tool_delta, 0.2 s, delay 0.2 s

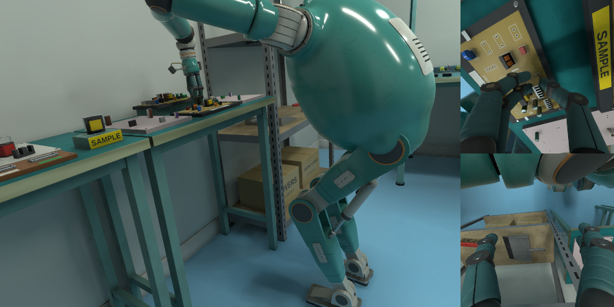R 369 -86 1343, 0 100 1, -62 1 -79, 126, tips 0 -75 146, 12 74 147, -12 74 147. L -146 101 1097, 3 100 -1, -46 2 89, 10, tips 0 12 146, 12 -18 146, -12 -12 148. Base. Camera 949, -4 29 96, 99 12 0

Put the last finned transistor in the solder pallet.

R500500500 L500500504498501501490t500493497i500500500m500510496 B500500500
